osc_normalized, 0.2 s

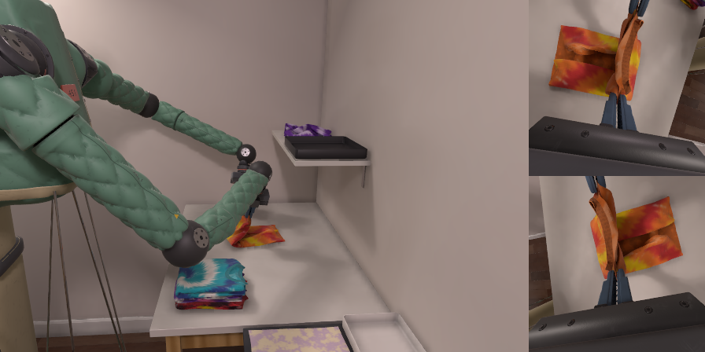R 652 342 918, -14 37 -92, 99 3 -14, 4. L 647 503 918, -14 -38 -92, -99 -3 16, 5. Base. Camera 442 -1033 1472, 19 94 -27, 98 -19 2

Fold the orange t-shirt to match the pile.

[0.171, 0.006, -0.049, 0.003, 0.031, 0.003, 0.95, 0.177, 0.009, -0.053, 0.002, 0.037, 0.000, 0.88, 0.000, 0.000, 0.000]
